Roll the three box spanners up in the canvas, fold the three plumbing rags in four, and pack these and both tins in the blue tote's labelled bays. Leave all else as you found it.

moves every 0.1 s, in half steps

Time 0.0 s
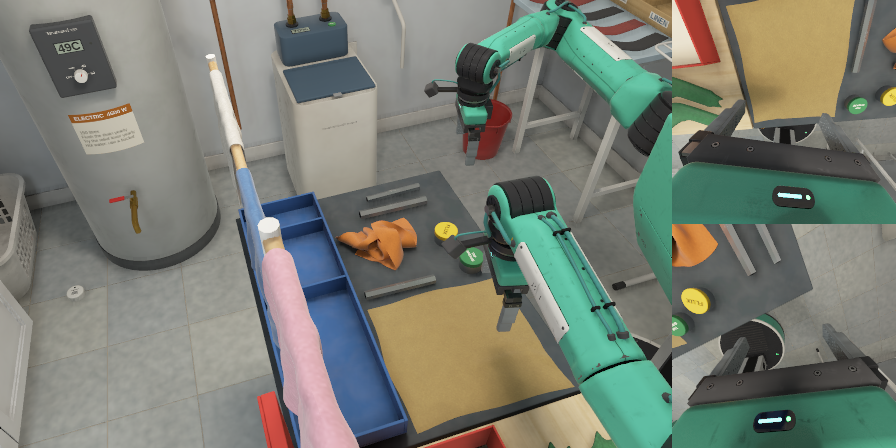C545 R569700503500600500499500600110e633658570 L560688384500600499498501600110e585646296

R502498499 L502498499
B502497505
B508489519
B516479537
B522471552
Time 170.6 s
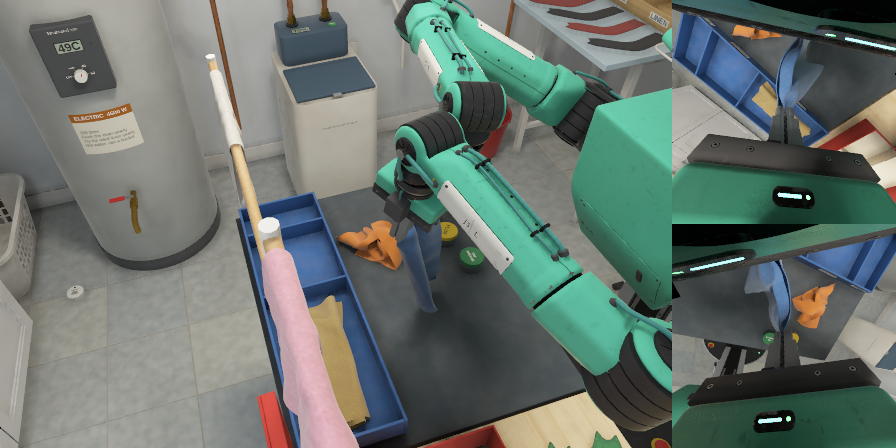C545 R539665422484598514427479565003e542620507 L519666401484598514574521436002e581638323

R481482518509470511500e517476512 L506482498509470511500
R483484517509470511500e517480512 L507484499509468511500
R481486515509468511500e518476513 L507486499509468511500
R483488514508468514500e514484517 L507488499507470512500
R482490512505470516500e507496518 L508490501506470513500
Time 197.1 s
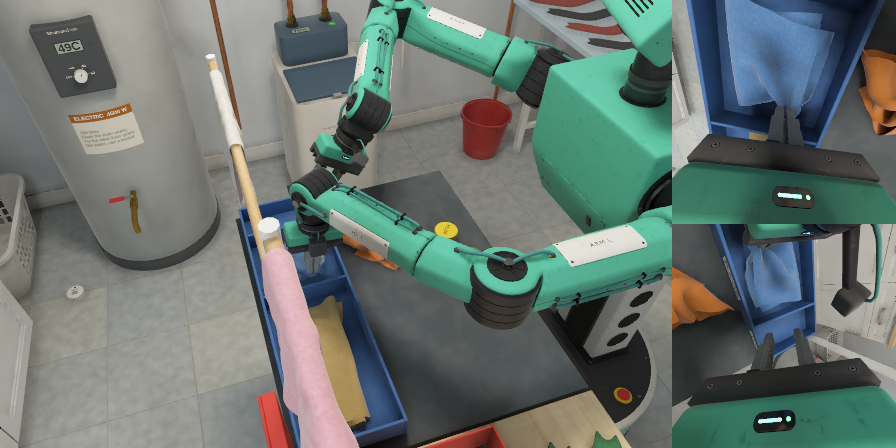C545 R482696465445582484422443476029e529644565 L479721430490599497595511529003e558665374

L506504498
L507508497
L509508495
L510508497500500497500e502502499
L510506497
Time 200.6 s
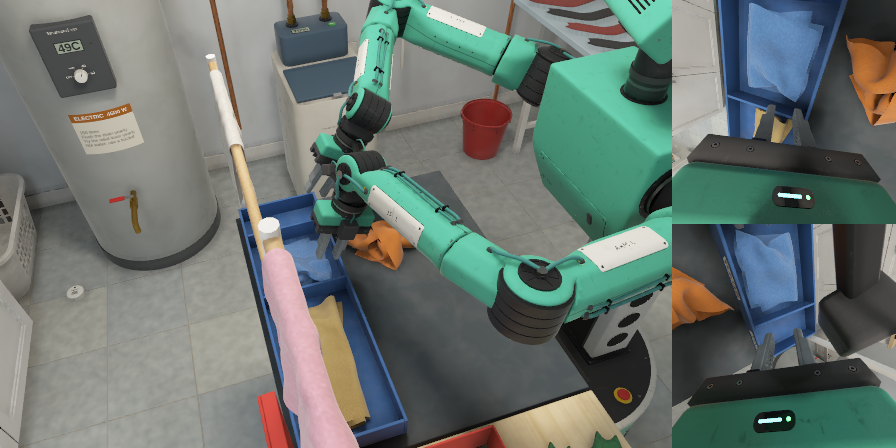C545 R482696465445582484422443476029e529643565 L488708429464593489589537527026e564655361

L510456502495500519500
L507472502496500511500
L504488499
L503496500500500503503
hold
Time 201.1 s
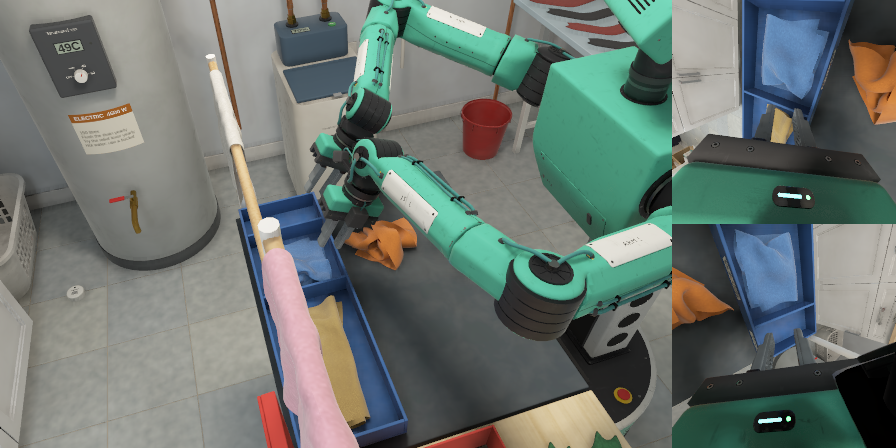C545 R481696465445582484422443476029e529643565 L489702429455588487584547525029e565651360

L503498497500500500500
L503498497
hold
hold
L497502500500500497497
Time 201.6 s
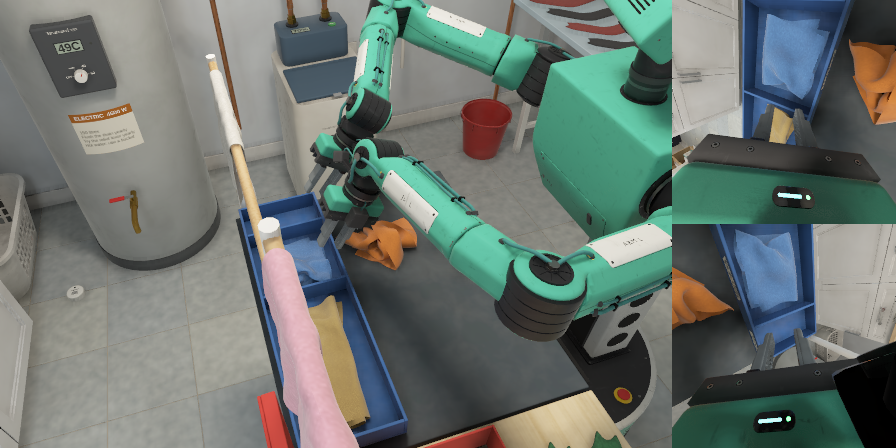C545 R482696465445582484422443476029e529643565 L489702429455588487585547525029e565651360

L490508500502500493492
L478520502504500486500
L467528504506500479495
L463532505508500478500
L461532503508500478496
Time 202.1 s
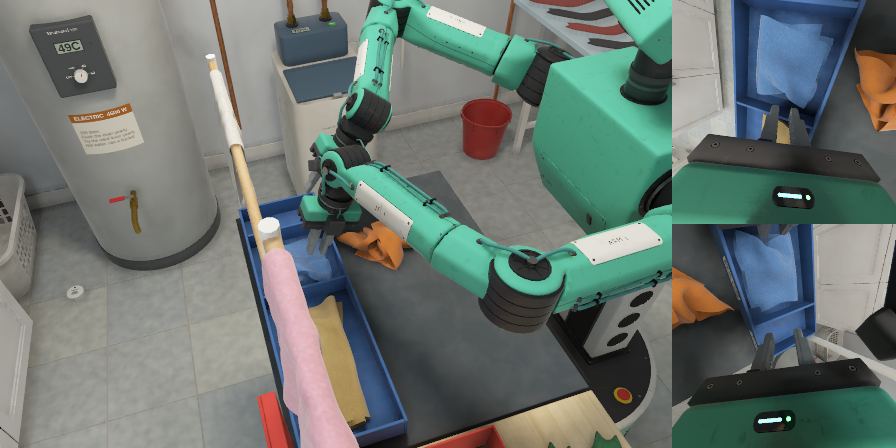C545 R481697465445582484422443476029e529643565 L481709430470595491591531528012e561656366

L466536502508500478500
L471538503506500479500
L478544502505500481500
L484546500505502483500
L492536499504500489500
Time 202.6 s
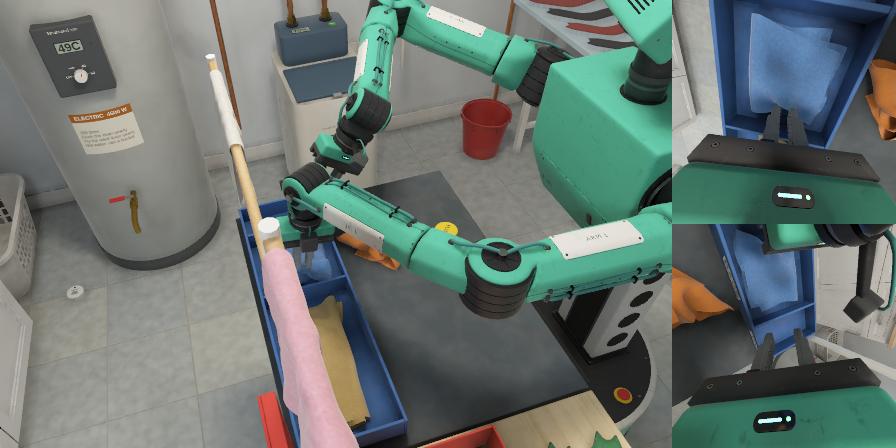C545 R481697465445582484422443476029e529643565 L474720431488599497595512528012e556664378

L496520498503500495500e492508522
L500506500e498502510
L502498499500500500500
hold
hold
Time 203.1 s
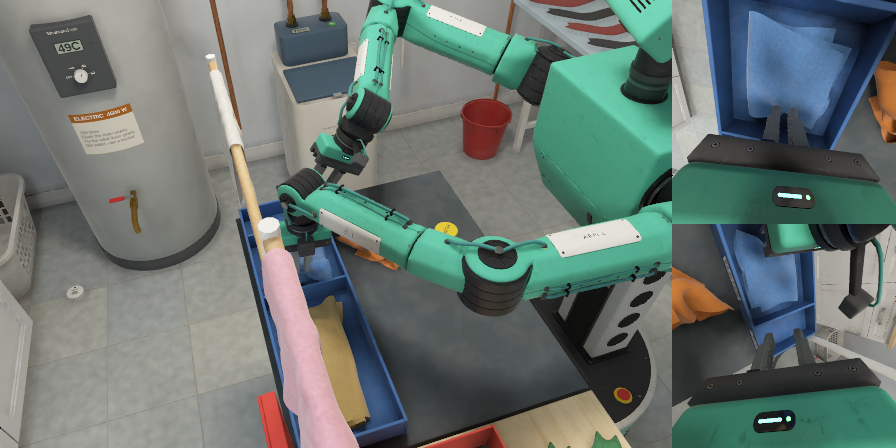C545 R482697465445582484422443476029e528643565 L473722431490599497595510529012e556665380

L502500499
L503502497
L503506497
L502508496
L502510496
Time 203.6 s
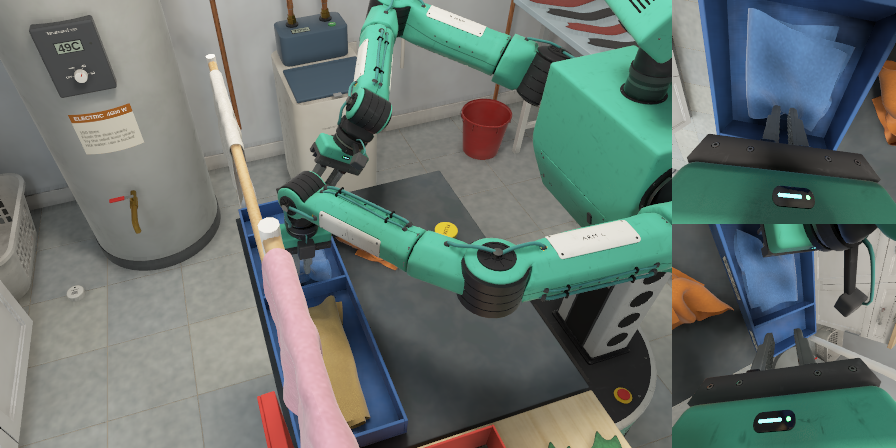C545 R482696465445582484422443476029e528643565 L473724430490599497595510529012e556666380

L503510495
L503510495
L502508496500500497500
L502508496
L503510497
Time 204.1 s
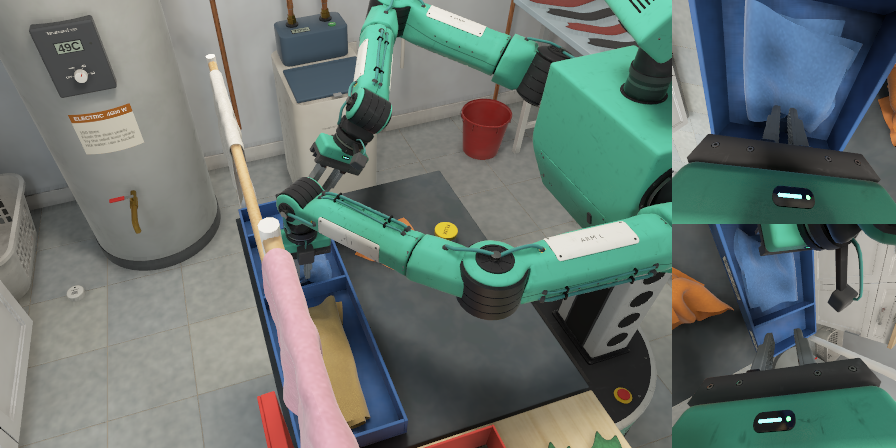C545 R482696465445582484422443476029e528643565 L473727429491600497595509529012e556668380

L503510497
L503498497
L502496499
hold
hold
hold
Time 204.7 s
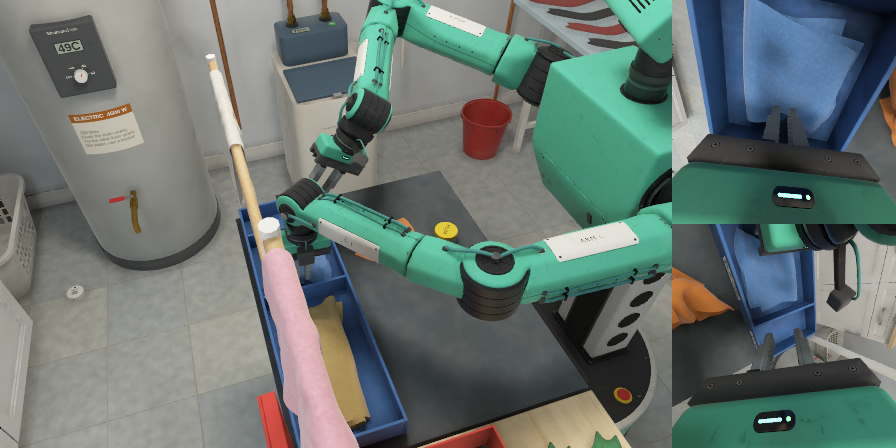C545 R482696465445582484422443476029e528643565 L473727429491600497595509529012e556669380

hold
L503496500
L503486500500500503500
L504474499499500506500
L509456495498500510500
L517444496496500514505
